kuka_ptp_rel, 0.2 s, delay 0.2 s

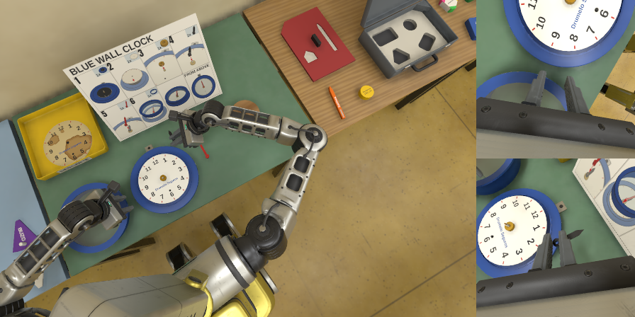R joints 64 64 -66 109 -78 54 -33, 467 -167 80, 27 66 -70, 93 -37 0, 12. L joints 82 42 -80 121 -94 81 -8, 378 75 75, 8 -27 -96, -100 -8 -6, 32. Torso joints 316. Base. Camera 114 -180 961, 19 -14 -97, -58 -81 0

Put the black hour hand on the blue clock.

R: PTP_REL {A1 0.23, A2 -2.77, A3 -1.54, A4 6.06, A5 -8.20, A6 -0.62, A7 10.95}
R: GRIP(0.0)
L: PTP_REL {A1 -4.26, A2 13.38, A3 2.76, A4 2.59, A5 4.33, A6 -7.08, A7 -7.65}
